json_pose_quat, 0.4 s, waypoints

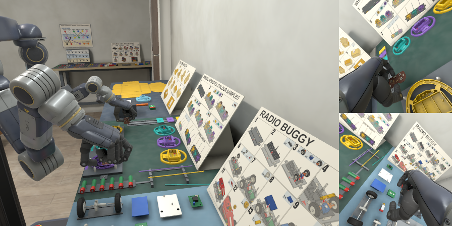R 422 -411 165, 0 0 -100, 100 0 0, 28, tips 16 17 107, 16 76 108, 6 44 74, -10 40 66, -21 39 60. L 458 178 43, 10 10 -99, -99 0 -10, 12, tips 17 -28 106, 17 -66 107, 6 -45 63, -10 -43 56, -22 -42 51. Base. Camera 492 -911 473, 15 93 -34, 99 -17 -2
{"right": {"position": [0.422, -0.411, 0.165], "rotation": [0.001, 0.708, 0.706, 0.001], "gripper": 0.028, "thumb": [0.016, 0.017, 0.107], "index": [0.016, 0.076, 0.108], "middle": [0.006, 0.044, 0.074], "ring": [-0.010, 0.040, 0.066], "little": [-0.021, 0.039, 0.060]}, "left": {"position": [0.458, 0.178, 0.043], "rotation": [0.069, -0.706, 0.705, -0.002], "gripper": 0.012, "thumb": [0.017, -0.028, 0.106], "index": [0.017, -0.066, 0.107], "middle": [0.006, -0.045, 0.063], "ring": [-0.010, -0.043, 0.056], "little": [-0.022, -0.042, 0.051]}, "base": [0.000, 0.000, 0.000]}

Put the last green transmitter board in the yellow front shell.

{"right": {"position": [0.421, -0.411, 0.165], "thumb": [0.016, 0.017, 0.106], "index": [0.016, 0.077, 0.108], "middle": [0.006, 0.044, 0.073], "ring": [-0.010, 0.040, 0.065]}, "left": {"position": [0.392, 0.140, 0.032], "rotation": [0.099, -0.701, 0.706, 0.004], "gripper": 0.000, "thumb": [0.017, -0.033, 0.104], "index": [0.019, -0.059, 0.105], "middle": [0.006, -0.045, 0.062], "little": [-0.021, -0.041, 0.051]}}
